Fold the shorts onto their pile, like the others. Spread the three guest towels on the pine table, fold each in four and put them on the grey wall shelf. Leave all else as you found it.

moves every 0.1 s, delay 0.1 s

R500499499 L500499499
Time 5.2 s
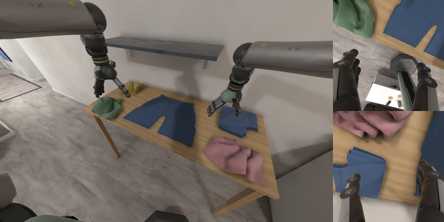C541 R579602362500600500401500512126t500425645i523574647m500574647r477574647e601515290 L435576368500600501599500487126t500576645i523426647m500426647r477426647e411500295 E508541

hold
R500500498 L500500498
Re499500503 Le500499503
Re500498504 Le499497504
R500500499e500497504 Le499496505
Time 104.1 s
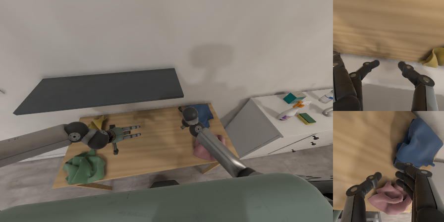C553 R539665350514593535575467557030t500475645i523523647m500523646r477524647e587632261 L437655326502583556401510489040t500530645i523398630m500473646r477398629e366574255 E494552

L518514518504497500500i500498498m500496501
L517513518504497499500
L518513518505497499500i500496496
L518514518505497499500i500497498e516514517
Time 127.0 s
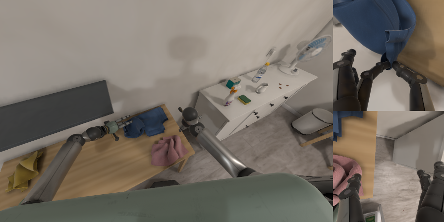C553 R539665350514593535575467557126t500425645i523599632m500574647r477600632e587632261 L419681355531567567422559478000t500516645i523422645m500499645r477416643e394621231 E494552

R494497500501500501500t500512500m500493500
R489495500501500502500m500490500
R483493500501500503500t500509499m500490500
R478492501501500504500t500507499m500490499
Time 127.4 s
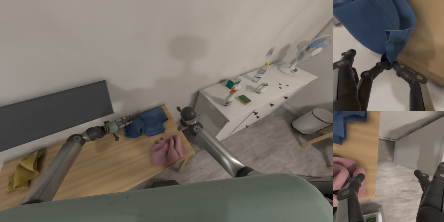C553 R535664350512593536576468557111t500436646i523603629m500565647r477603629e586632262 L419681355531567567422559478000t500516645i523422645m500499645r477416643e394621231 E494552

R474491501502500505500t500506500m500490500
R471491501502500505500t500505500m500489500
R471492501502500505500t500506500m500489500
R471493502502500505500t500507500m500489500
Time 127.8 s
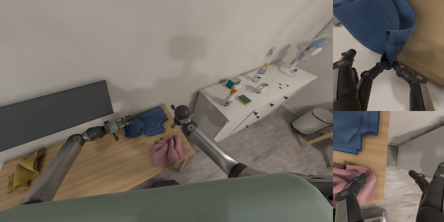C553 R523660350505592538578472556092t500442645i523603629m500552647r477603629e581632266 L419681355531567568422559478000t500516645i523422645m500499645r477416643e394621231 E494552

R472494502502500505500t500507500m500489500
R471495502502500505500t500508500m500495500
R471497502502500505500t500508500m500495500
R472498501502500506500t500509500m500496500
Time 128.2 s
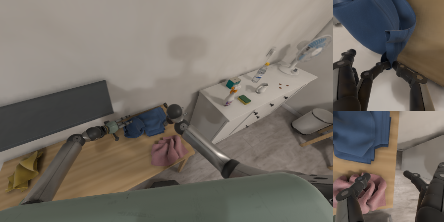C553 R510658352499591541580476556074t500450645i523603629m500542647r477603629e574632269 L419681355531567568422559478000t500516645i523422645m500499645r477416643e394621231 E494552

R472499501501499506500t500509500
R472499502500499505500t500500499m500495500
R471500503500499505500t500508499i500498502m500482497r500497502
R471501502500499506500t500501500i500499500m500499500r500499500
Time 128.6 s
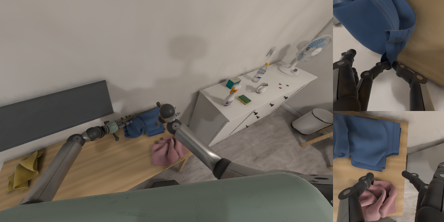C553 R496658353491591542581482556063t500456645i523603629m500537647r477603629e566633271 L419681355531567568422559478000t500516645i523422645m500499645r477416643e394621231 E494552

R472502502500499506500t500502500m500501500
R472503502500498506500t500501500i500502498m500509501r500502498
R471503502500498506500
R473504502500499505500i500504496r500501500
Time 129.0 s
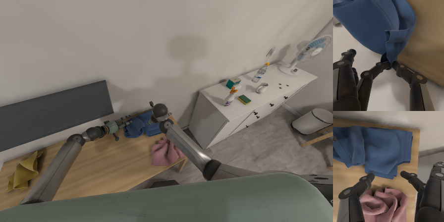C553 R483659354483590540581490558059t500459645i523599632m500536647r477602629e555633269 L419681355531567568422559478000t500516645i523422645m500499645r477416643e394621231 E494552

R476504502500499505500i500504496
R481503502500499504500
R487502501501500503500
R493501500501500502500
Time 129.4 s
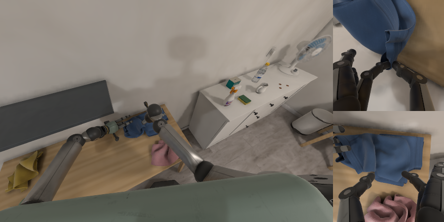C553 R473661355477589540580495559060t500460645i523600632m500538647r477603629e545632267 L420681355531567567422559478000t500516645i523422645m500499645r477415643e394621231 E494552

R498500499
hold
R501499499
hold
R503499498500499500500
R506499496501498499500
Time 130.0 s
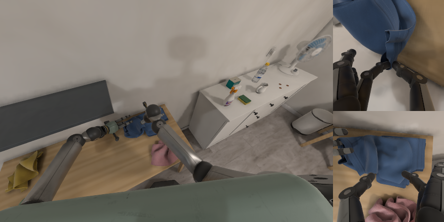C553 R471662355476588540581495559060t500460645i523600631m500538647r477603629e544632267 L420681355531567567422559478000t500516645i523422645m500499645r477415643e394621231 E494552

R511500494502496497500
R516500492503495496500
R520500489503493495500
R523501488504492494500
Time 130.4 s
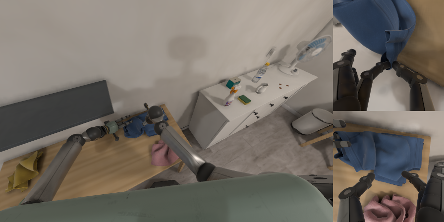C553 R476662353477588541577491563060t500460645i523600631m500538647r477603629e549633265 L420681355531567567422559478000t500516645i523422645m500499645r477415643e394621231 E494552

R524501487504491494500
R524501486504491494500
R523500488504492494500
R521501489504493494500
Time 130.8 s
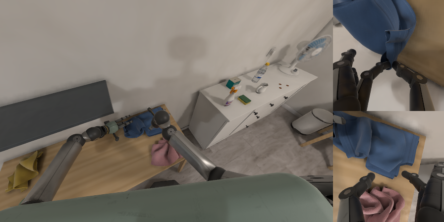C553 R486662348479587544567480572060t500460645i523600631m500538647r477603629e560636262 L419681355531567567422559478000t500516645i523422645m500499645r477415643e394621231 E494552

R517500491503494495500
R513500493502496497500
R508500496501497499500
hold
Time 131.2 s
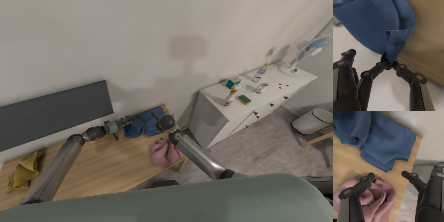C553 R493663345481587547558472576060t500460645i523600631m500538647r477603629e569636260 L419681355531567567422559478000t500516645i523422645m500499645r477415643e394621231 E494552

R501499499500500500500
hold
hold
hold
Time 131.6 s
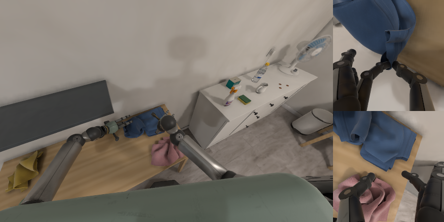C553 R494663344481587546557471577060t500460645i523600631m500538647r477603629e570636259 L419681355531567567422559478000t500516645i523422645m500499645r477415643e394621231 E494552

hold
B500501501
B496507509
B489518523
B482530538
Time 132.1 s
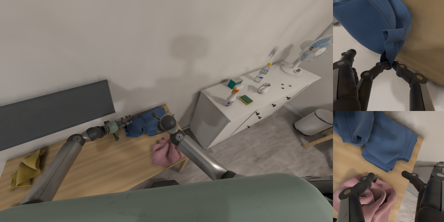C553 R493663344481587546558472577060t500460645i523600631m500538647r477603629e568636258 L419681354531567567422558478000t500516645i523422645m500499645r477415643e393621230 E494552

B476540550
B471547559
B469549563
B470548561
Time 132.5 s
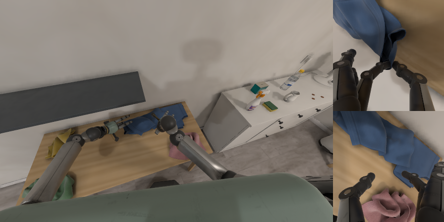C553 R494663344481587546557471577060t500460645i523600631m500538647r477603629e574636259 L419681354531567567422559478000t500516645i523422645m500499645r477415643e397621235 E494552

B472543556
B477536547
B484525534
B493513517
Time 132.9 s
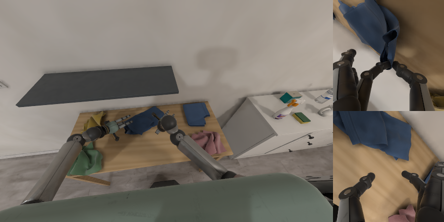C552 R495663345482586547557471577060t500460645i523600631m500538647r477603629e571636259 L420681355532567568422559478000t500516645i523422645m500499645r477415643e395622232 E494552

hold
hold
hold
hold
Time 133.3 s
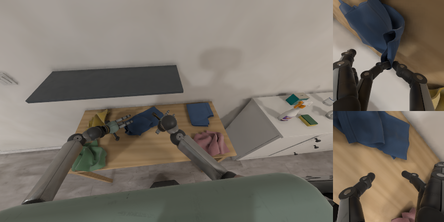C553 R494663344481587546558472577060t500460645i523600631m500538647r477603629e569636257 L420681355531567567422558478000t500516645i523422645m500499645r477415643e393622231 E494552

hold
hold
L501499500
hold
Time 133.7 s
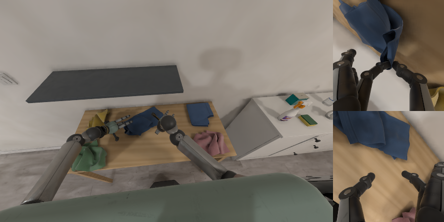C552 R494663344481586547557471577060t500460645i523600631m500538647r477603629e570636259 L419681355531567568422559478000t500516645i523422645m500499645r477415643e394621231 E494552

hold
hold
hold
hold
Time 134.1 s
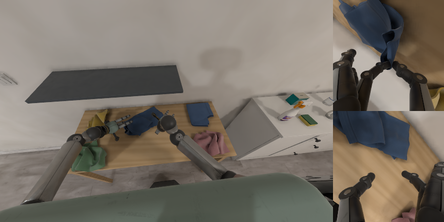C553 R493663344481587546557471577060t500460645i523600631m500538647r477603629e569636258 L419681355531567567422559478000t500516645i523422645m500499645r477415643e394621231 E494552

hold
L502496498501501502500
L503494496501502503500
L504491493502504505500
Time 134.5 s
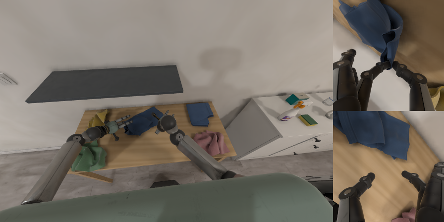C553 R494663344481587546557471577060t500460645i523600631m500538647r477603629e569636259 L420680354531567568421557479000t500516645i523422645m500499645r477415642e394621231 E494552

L505488491502505507500
L506485490503506509500
L507484489504507510500
L507484488503508510500
